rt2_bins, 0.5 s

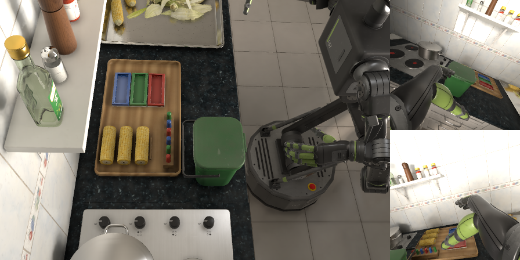R 504 -62 394, 57 68 -46, 82 -40 41, 96, tips 15 -12 123, 21 106 124, 4 106 125, -13 107 122, -28 104 102. L 323 393 266, 48 -71 -51, -86 -51 -10, 96, tips 15 12 123, 21 -106 124, 4 -106 125, -13 -107 122, -28 -104 102. Base. Camera 751 927 1227, -9 -51 -86, -100 7 7

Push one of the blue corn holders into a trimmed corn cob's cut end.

0 128 129 128 128 128 128 0 128 128 128 128 128 128 128 128 128 128 128 128 128 128 128 128 129 128 128 128 128 0 128 128 128 128 128 128 128 128 128 128 128 128 128 128 128 161 190 124
